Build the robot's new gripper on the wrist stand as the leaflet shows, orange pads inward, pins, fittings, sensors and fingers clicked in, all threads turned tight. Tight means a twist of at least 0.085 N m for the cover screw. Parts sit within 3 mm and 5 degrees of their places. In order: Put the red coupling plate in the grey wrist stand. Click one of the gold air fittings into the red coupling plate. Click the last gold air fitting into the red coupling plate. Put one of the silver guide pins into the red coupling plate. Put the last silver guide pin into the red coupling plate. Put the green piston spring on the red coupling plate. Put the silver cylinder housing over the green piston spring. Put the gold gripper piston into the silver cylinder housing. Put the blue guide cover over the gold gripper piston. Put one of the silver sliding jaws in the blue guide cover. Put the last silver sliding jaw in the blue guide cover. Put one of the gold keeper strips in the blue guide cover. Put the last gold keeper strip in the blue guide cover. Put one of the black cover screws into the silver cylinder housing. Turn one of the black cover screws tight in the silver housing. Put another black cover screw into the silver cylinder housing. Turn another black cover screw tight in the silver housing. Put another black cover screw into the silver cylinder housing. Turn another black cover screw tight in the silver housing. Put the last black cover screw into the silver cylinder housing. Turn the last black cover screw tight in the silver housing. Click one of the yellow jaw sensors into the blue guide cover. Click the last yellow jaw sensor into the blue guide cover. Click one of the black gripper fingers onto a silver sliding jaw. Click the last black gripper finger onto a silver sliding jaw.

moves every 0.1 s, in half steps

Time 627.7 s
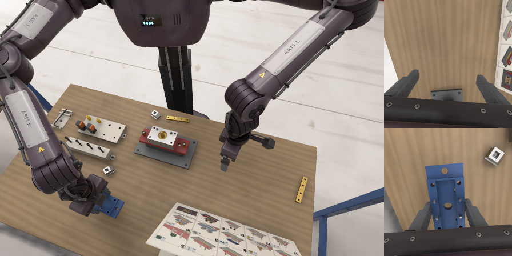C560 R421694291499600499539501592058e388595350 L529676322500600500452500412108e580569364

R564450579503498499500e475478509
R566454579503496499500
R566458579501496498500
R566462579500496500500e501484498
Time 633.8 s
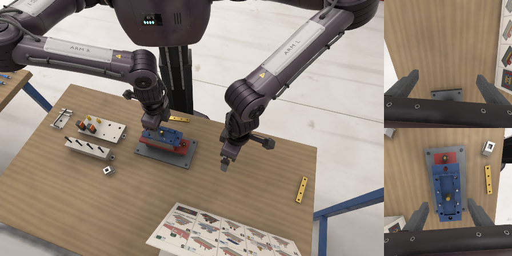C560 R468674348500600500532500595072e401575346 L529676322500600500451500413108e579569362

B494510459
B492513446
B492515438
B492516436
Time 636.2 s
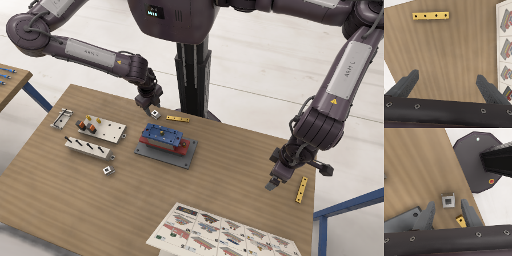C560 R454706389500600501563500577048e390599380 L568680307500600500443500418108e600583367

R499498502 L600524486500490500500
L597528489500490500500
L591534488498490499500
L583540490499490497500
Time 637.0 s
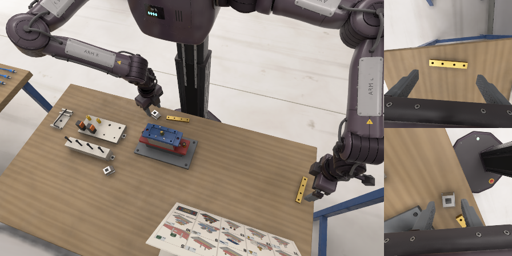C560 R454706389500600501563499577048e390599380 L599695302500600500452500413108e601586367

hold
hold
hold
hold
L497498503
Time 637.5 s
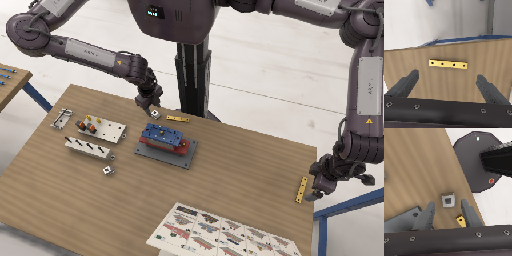C560 R454706389500600501563499577048e390599380 L599695302500600500452500412108e601586367

L495496502
hold
hold
hold
R499516502 L499498504
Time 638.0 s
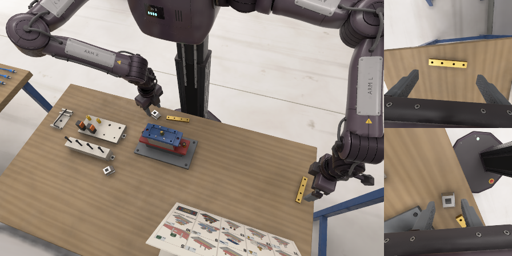C560 R454706389500600501563499577048e390599380 L598694302500600500452500412108e601586367

R499532502498502499500
R499534504
R499528504
R499516502
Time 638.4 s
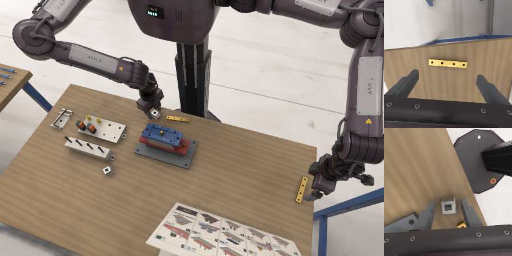C560 R454713389500600500564500577048e391603381 L598694302500600500452500413108e601586367

R499504502
hold
R499500502500500500460
R499500502500500500460
R499498502500500500460
hold
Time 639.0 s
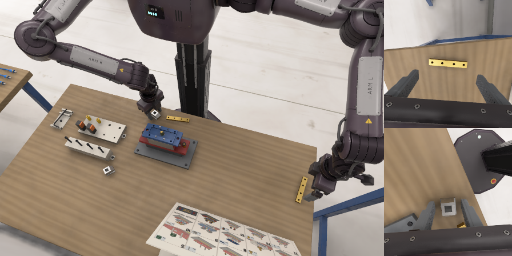C560 R454714389500600500564500577048e391604381 L598694302500600500452500412108e601586367

hold
R499500502500500500460
hold
hold
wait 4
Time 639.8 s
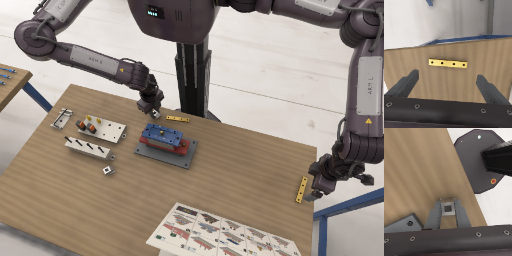C560 R454714389500600500564500577023e391604381 L598694302500600500452500412108e601586367

R499482502
R498460499e500470494
R500436494500496500500 Le498506493
R503418486500494500500
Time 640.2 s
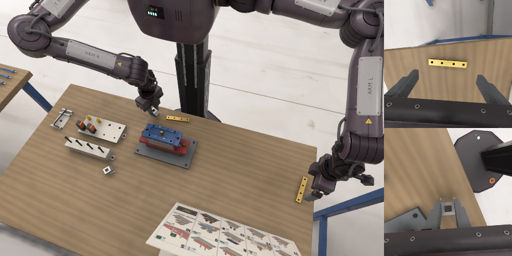C560 R454705388500600500563500578023e390598380 L598694302500600500452500413108e601587367

R504412474500492500500
R505416461499488502500
R508424447500484500500
R510432435500482500500
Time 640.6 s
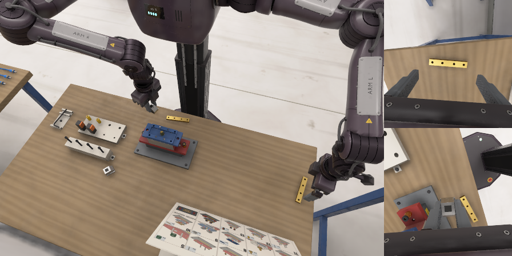C560 R456687379500600500556500583023e389585379 L598694302500600500452500412108e601587367

R511440427500480500500e518448492
R513450423500478500500
R514462420498476499500
R512476421498478499500
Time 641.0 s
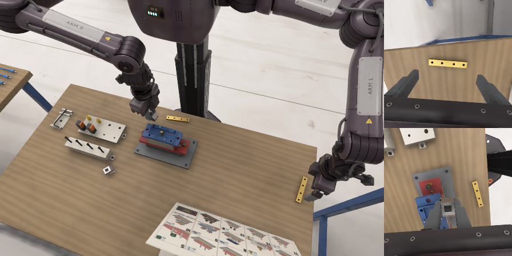C560 R459676362500600500541500591023e393576377 L598694302500600500452500413108e601587367

R508494436498482499500
R505510459500488500500
R503518482500494500500
R500518496
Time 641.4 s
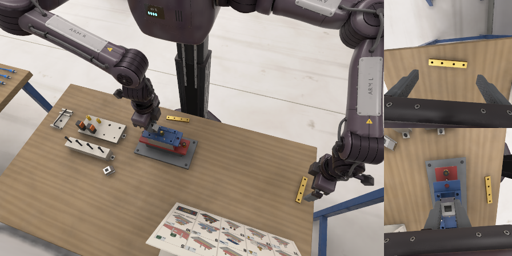C560 R461677351500600501532499595023e398576375 L598694302500600500452500413108e601587367

R499510504
hold
hold
hold
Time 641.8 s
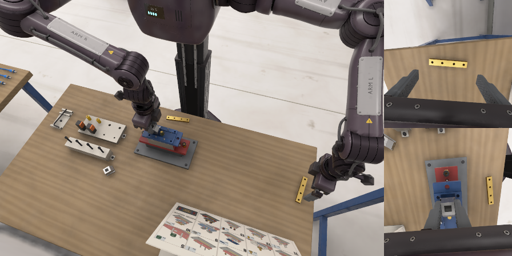C560 R461679351500600500532500595023e398577375 L598694302500600500452500412108e601587368

R499506502
R499514502
R500514504
R499510504
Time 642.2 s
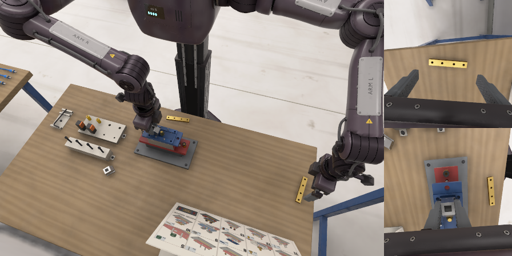C560 R461681351500600500532500595023e398579374 L598694302500600500452500412108e601587367

R499510504
R499508504
R499504502
hold
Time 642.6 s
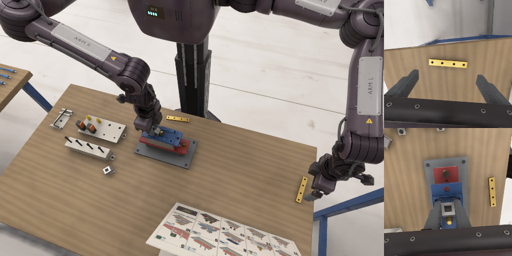C560 R461683351500600500532500595023e399580374 L598694302500600500452500413108e601587367

hold
R499502504500500500510
R499502504500500500509
hold
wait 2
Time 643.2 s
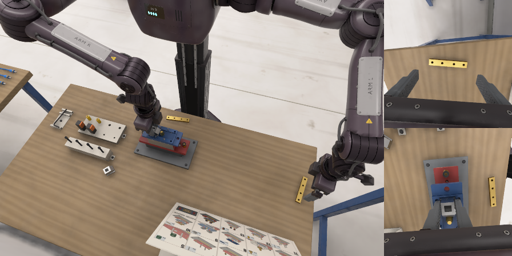C560 R461683351500600500532500595032e399580374 L598694302500600500452500412108e601587367

hold
hold
hold
hold
R497480501e504484500
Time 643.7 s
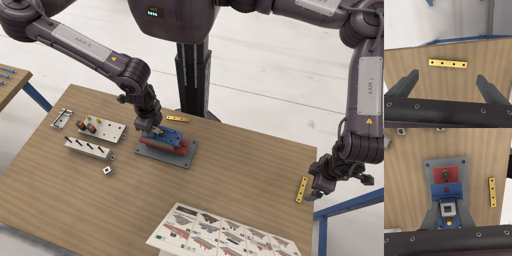C560 R461683351500600500532500595032e399580374 L598694302500600500452500413108e601587367

R496464500500500500503
R481468493500492500500
R460484482500480500510
R436498466500468500500
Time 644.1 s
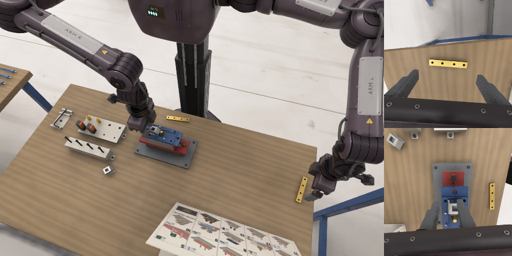C560 R455678348500600500521500598040e396575376 L598694302500600500452500412108e601587367

R418512457500460500515
R411522454500456500500
R413528453498454499500e485494511
R417534454498456499500
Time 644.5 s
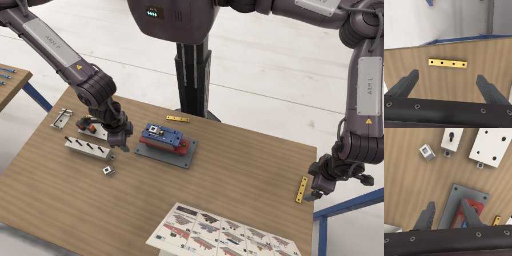C560 R436684336500600500488500599048e390574380 L598694302500600500452500413108e601587367

R416538456500456500500
R418544457500458500500e497530497
R424552459498460499500e492552499
R430562466498464499500e499566497
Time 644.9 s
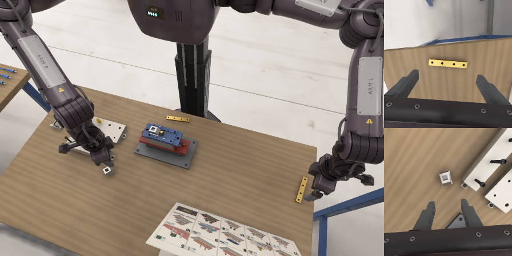C560 R418695326501600500457500590048e388580380 L598695302500600500452500412108e601587368

R442566473499470502500e509566493
R463556484499482502500e516552491
R485542494498492499500
R496520499
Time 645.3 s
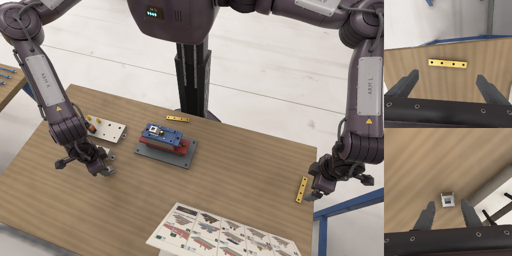C560 R411705322501600500447500585048e389591379 L598694302500600500452500413108e601587368

R499506504
R500500504499500502500
hold
R499498502
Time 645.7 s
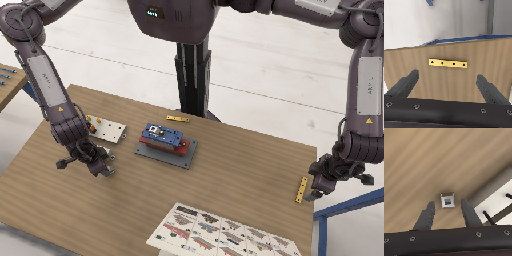C560 R412706323500600500447500585048e390591379 L598694302500600500452500412108e601587368

R499500502
R501514503500498500500
R501528503500496500500
R501532503
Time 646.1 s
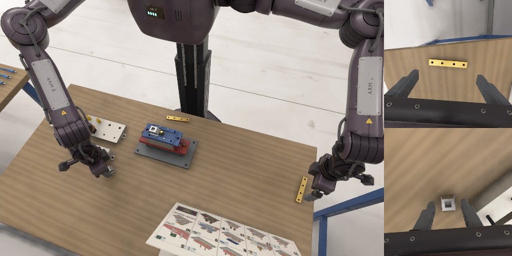C560 R412711322500600500445500584048e391594379 L598694302500600500452500413108e601587368

R501528503
R499516504
hold
hold
R499498502500500500460
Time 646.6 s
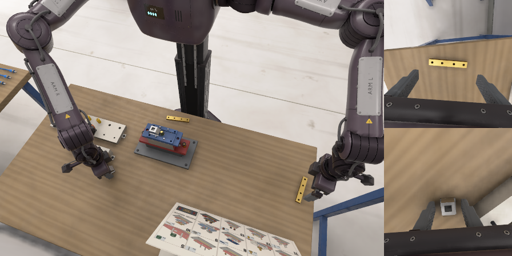C560 R412714323500600500445500584048e392597378 L598694302500600500452500413108e601587368

R499498502500500500460
R499498504500500500460
hold
R499498504498500499460
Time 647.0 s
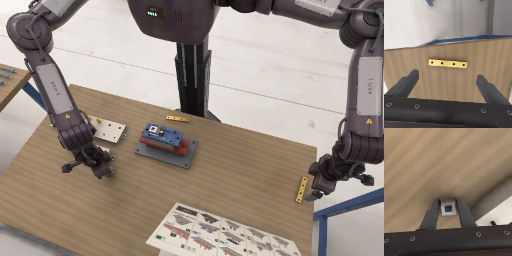C560 R412714322500600500445500584026e393597378 L598694302500600500452500412108e601587368

hold
hold
hold
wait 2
R501478503500498500500
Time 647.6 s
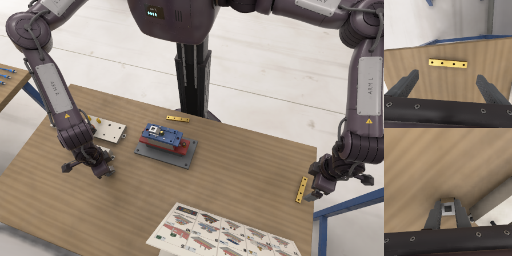C560 R412714323500600500445500584023e392596378 L598694302500600500452500412108e601587368

R505456504500494500500
R518434509500482500500
R535422516500466500500
R550422522500450500500
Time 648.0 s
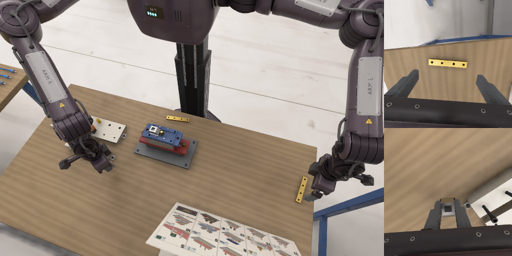C560 R416701324500600499434500575023e389587379 L598694302500600500452500413108e601587368

R560430523503440499500
R561440524502438501500
R563450525500438500500
R563458527501436498500
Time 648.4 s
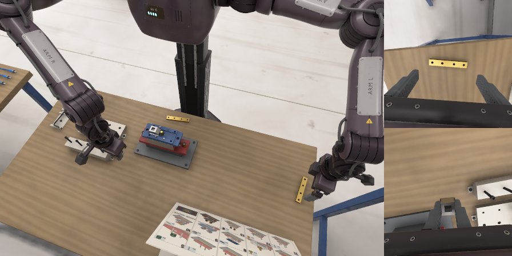C560 R430687329500600500407500536023e392576378 L598694302500600500452500412108e601587368

R561460526501436498500
R561464524500438500500
R563468525500438500500
R563472525500438500500
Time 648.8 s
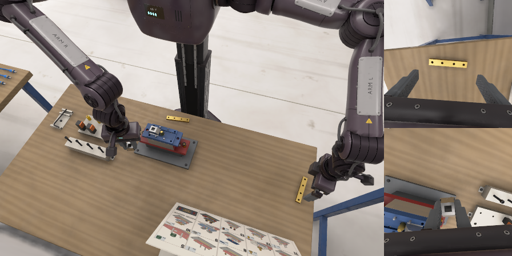C560 R444680334500600500401500487023e398568377 L598694302500600500452500412108e601587368

R561474524500438500500
R561476524501438498500e547474489
R561478524501438498500e551472490
R561482526500438500500
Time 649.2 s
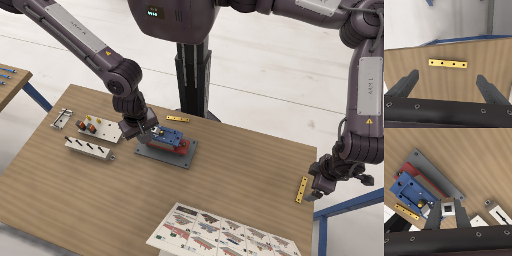C560 R458675339500600500418500442023e407561375 L598694302500600500452500412108e601587367

R563486527500438500500
R561492526500438500500
R558500523500442500500
R545510518500454500500
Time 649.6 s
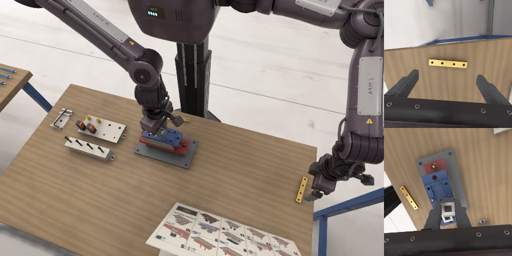C560 R472673344500600500454500411023e419558373 L598694302500600500452500412108e601587367

R531520514500468500500
R513524510501484498500
R502522505e506524491
R499512502e500518494
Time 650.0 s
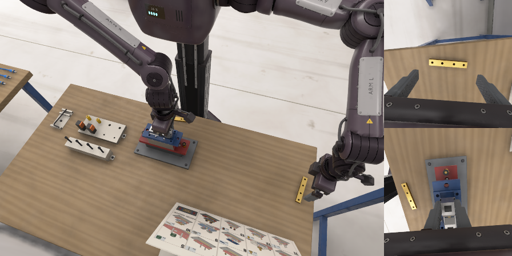C560 R477678346500600501468501405023e423561371 L598694302500600500452500413108e601587367

Re503508497
hold
hold
hold
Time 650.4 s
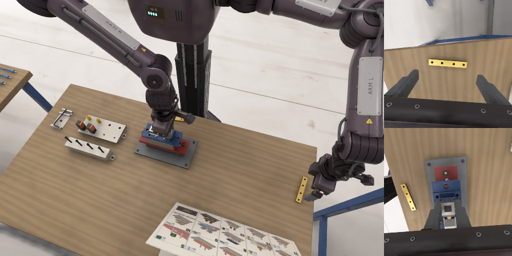C560 R477679346500600501468501405023e423562371 L598694302500600500452500413108e601587368

R499506504499498502500e504512495
R499512504e498522493
R501514503e498524493
R499510502e498520495
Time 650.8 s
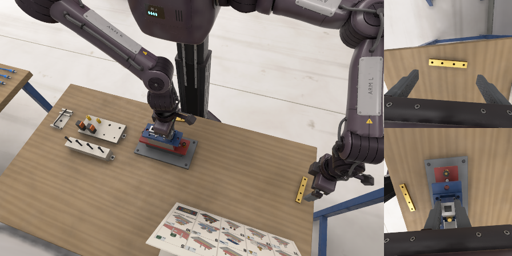C560 R477681346500600501469500405023e422566370 L598694302500600500452500412108e601587367

R499508504
R499508504
hold
R499500504
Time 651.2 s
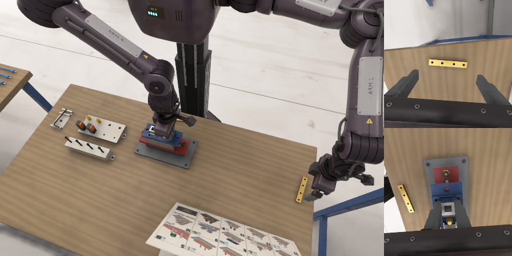C560 R477683346499600500469500405023e422568370 L598694302500600500452500413108e601587367

hold
hold
R499500502500498500510
R499500502500498500509
hold
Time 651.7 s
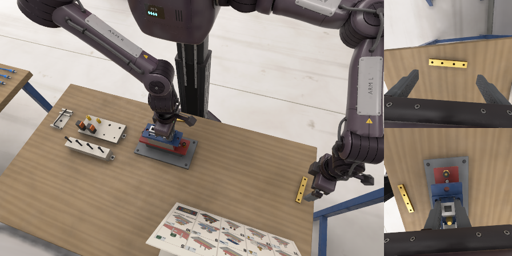C560 R477683346500600500469500405025e422568370 L598694302500600500452500412108e601587367

hold
R499500504
hold
hold
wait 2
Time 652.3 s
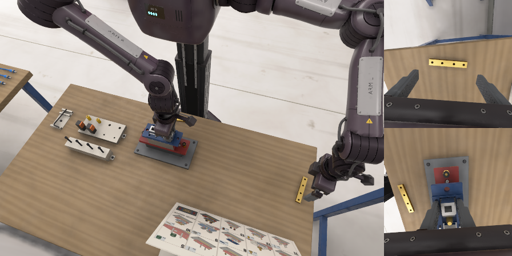C560 R477683346499600500470500405032e422568370 L598694302500600500452500413108e601587367

R497482503 L499512504
R495464502500502500500 L499530504
R478462500500510500500 L501548503e482524474
R454466497498518499497 L501556503
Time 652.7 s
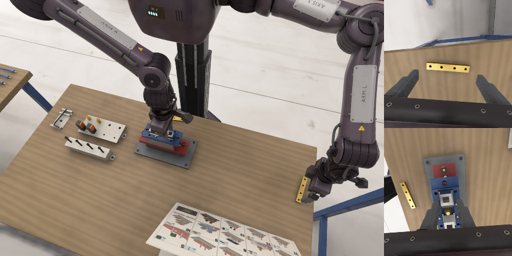C560 R474677346499600500465500406032e419564371 L599703302500600500452500412108e599589365

R429472496500528500500 L499548504500498500500
R410476495500536500500 L497530501
R399482495500538500500 L499514504500500500500
R397486494500540500500
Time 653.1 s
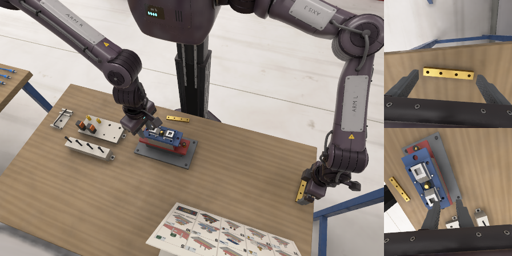C560 R456673344500600500444500417029e403561377 L599709302500600500452500412108e596592361

R400490493500540500497
R402494494500540500500
R400496493500540500500e447498535
R400498493500540500500e445510536
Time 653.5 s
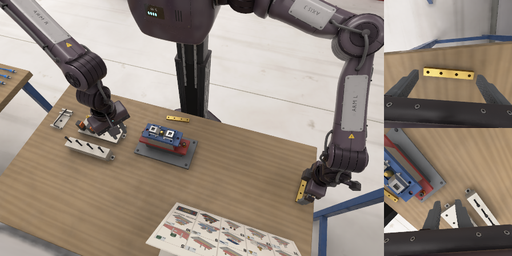C560 R431671341500600500419500442026e388560385 L599709302500600500452500412108e596592362

R398500492500540500500e443526536
R397504494500540500500e450528534
R403508494499540502500e455536532
R412512494499536502500e466534525
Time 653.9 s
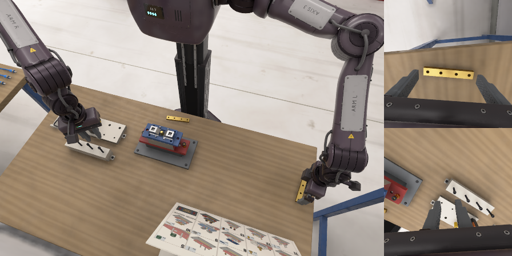C560 R410673339500600500405500469026e376567394 L598709302500600500452500412108e596592361

R435516496500526500500
R461516500500516500500
R482510502
R493502502
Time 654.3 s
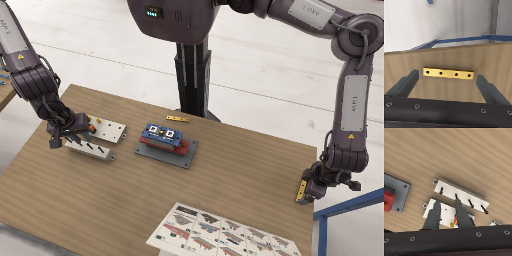C560 R402675338500600500402500479026e372570397 L599709302500600500452500412108e596592362

hold
hold
L495510502
L493522502
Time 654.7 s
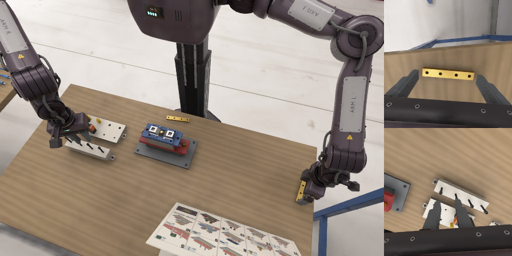C560 R402675338500600500402500479026e372570397 L598711302500600500452500412108e596593361

R499500502 L495524502
L499520504
L500512504
hold
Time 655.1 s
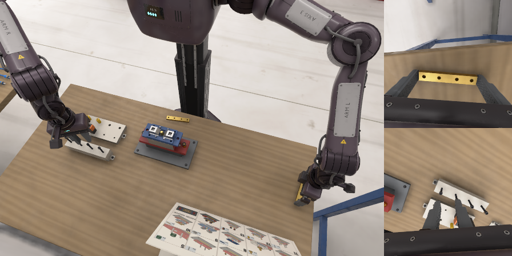C560 R402676338500600500402500479026e372570397 L598715302500600500452500412108e594595359

L499496504
L497496503500500500460
L499496502500500500460
L499498502498500499460
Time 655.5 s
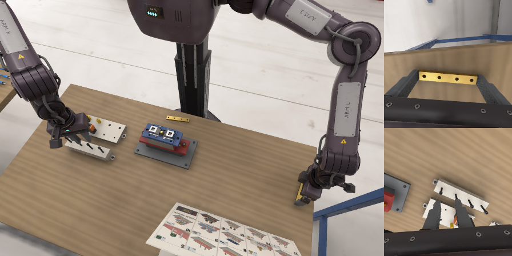C560 R402676338500600500402500479026e372570397 L598715302500600500452500412108e594595359

hold
L499498504500500500460
L499498502500500500490
L499498502500500500490
L499498504500500500490
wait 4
L499498502
hold
hold
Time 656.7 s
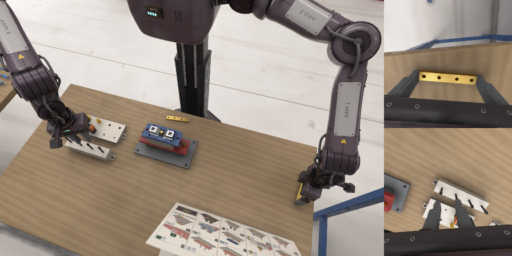C560 R402676338500600500402500479026e372570397 L598715302500600500452500412103e594595359

L496478505500502500500
L487458506500504500500
L464442514500510500500
L439436523500518500500
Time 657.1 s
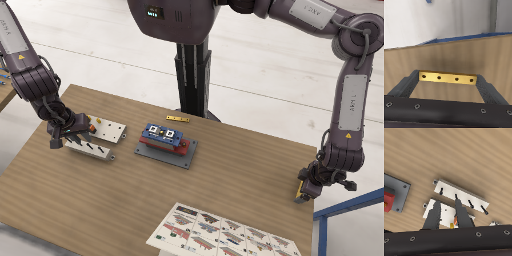C560 R402676338500600500402500479026e372570397 L594708303500600500449500414103e598591363

L423440528500522500500
L416450529500526500500
L411458530500528500500
L409460529500526500500
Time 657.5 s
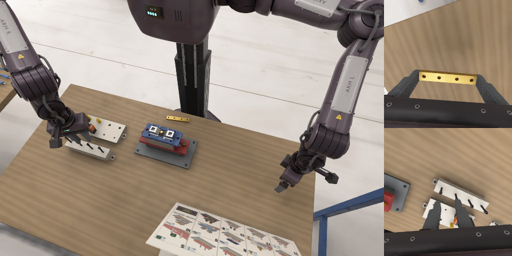C560 R402676338500600500402500479026e372570397 L579698308500600499435500424103e601588368

L408464531502526501500e493488484
L408466533502528501500
L406468532500528500500
L406472532500528500500
